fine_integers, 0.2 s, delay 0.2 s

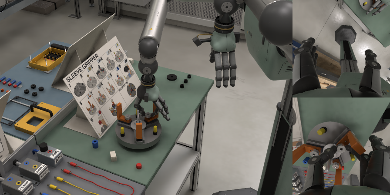R 514 -97 106, 0 -1 -100, -96 28 -1, 19, tips 0 -19 144, 23 77 145, 0 18 146, -23 87 142. L 311 130 439, 0 0 -100, 0 -100 0, 126, tips 0 76 145, 23 -74 147, 0 -74 147, -23 -74 147. Base. Camera 697 1176 1119, -11 -80 -59, -99 14 -1
51382,-9704,10625,18857,-25059,203,1926,0,-1943,14439,2303,7733,14494,0,1753,14649,-2303,8651,14165,31074,13005,43920,31406,10,-34,12610,0,7575,14486,2303,-7408,14653,0,-7408,14653,-2303,-7408,14653,0,0,0

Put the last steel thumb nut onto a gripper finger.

51358,-9726,10091,18850,-25077,207,435,0,-928,14156,2303,7740,14487,0,176,14014,-2303,8815,14022,31081,13031,43921,31403,12,-52,12610,0,7575,14485,2303,-7410,14652,0,-7410,14652,-2303,-7409,14652,3,0,-1
